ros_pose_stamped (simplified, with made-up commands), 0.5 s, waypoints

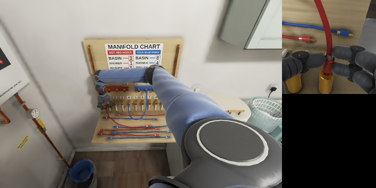R 926 -514 159, 16 -15 -98, 71 70 0, 9, tips 0 -17 159, 15 13 160, -15 15 161. Base. Head -48 37. Camera 117 -74 967, 53 -59 -60, -74 -67 0
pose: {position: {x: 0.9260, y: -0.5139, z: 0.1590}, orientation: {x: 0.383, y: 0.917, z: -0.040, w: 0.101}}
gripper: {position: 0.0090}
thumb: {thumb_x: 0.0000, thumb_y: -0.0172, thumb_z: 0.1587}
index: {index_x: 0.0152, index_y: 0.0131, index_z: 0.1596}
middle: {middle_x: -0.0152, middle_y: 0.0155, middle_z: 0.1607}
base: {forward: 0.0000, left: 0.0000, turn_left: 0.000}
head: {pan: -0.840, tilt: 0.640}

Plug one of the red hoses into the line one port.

pose: {position: {x: 0.9341, y: -0.5228, z: 0.1605}, orientation: {x: 0.383, y: 0.917, z: -0.040, w: 0.102}}
gripper: {position: 0.0000}
thumb: {thumb_x: 0.0000, thumb_y: -0.0032, thumb_z: 0.1507}
index: {index_x: 0.0152, index_y: 0.0022, index_z: 0.1535}
middle: {middle_x: -0.0152, middle_y: 0.0025, middle_z: 0.1540}
base: {forward: -0.0002, left: 0.0002, turn_left: 0.000}
